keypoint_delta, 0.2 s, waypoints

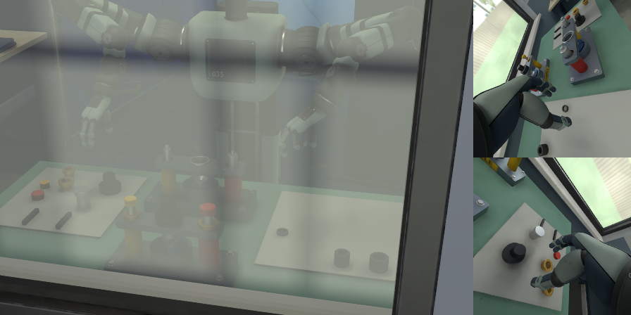R -372 711 1677, 0 100 0, -49 0 -87, 66, tips 13 0 104, 20 79 106, 5 79 106, -8 33 55. L 144 672 1500, 0 100 0, 92 0 39, 56, tips 12 -5 105, 20 -73 105, 5 -73 105, -9 -34 55. Base. Camera 844, 0 42 91, 100 1 0

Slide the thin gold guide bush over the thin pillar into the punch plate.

R455521521500501494498500505t500500500i500500500m500500500r500500499 L500500500504499502496499498t500501500i500500500m500500500r500500500 B500500500
